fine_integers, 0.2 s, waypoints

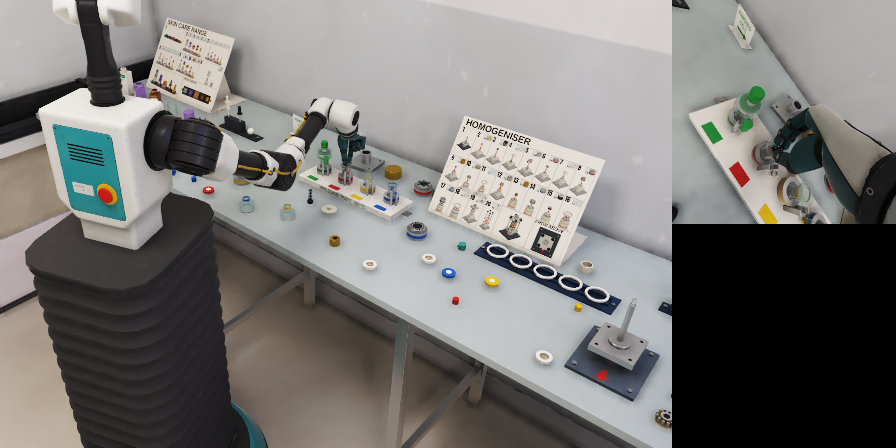R 689 -291 99, 0 0 -100, 100 9 0, 6, tips 15 34 124, 24 55 125, 7 55 126, -10 41 61, -22 40 55. Base. Camera -993 -837 1017, 79 27 -55, 34 -94 2
68937,-29076,9904,-21222,-23157,-33,560,1532,3439,12431,2373,5504,12546,675,5493,12560,-958,4093,6081,-2174,4020,5544,0,0,0

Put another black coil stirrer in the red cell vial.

68780,-28979,10487,-21233,-23158,-40,1177,1532,3046,12426,2370,5905,12537,673,5894,12552,-961,4098,6135,-2143,3969,5583,3,15,1
